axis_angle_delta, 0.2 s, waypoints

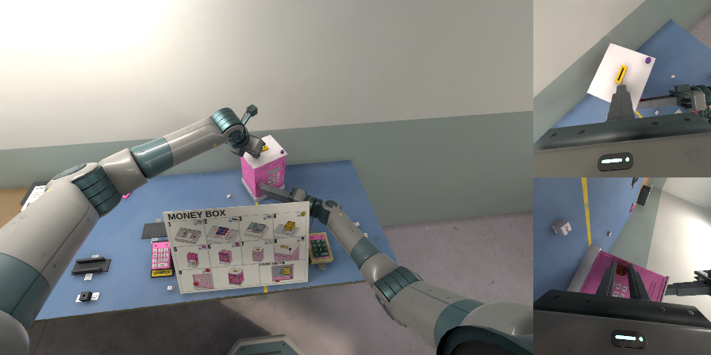R 688 -59 96, 57 81 -13, -11 23 97, 26. L 747 -33 232, 42 -29 -86, -58 -82 0, 0. Base. Camera 130 -8 857, 63 -7 -77, -10 -99 0

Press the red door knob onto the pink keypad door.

right position: 0.3 0.0 -0.1; rotation: -0.59 0.67 -0.45 0.1; gripper: 1.8
left position: 0.0 0.1 -0.8; rotation: 0.37 0.88 0.31 0.4; gripper: 0.0
base: 0.0 0.0 0.0
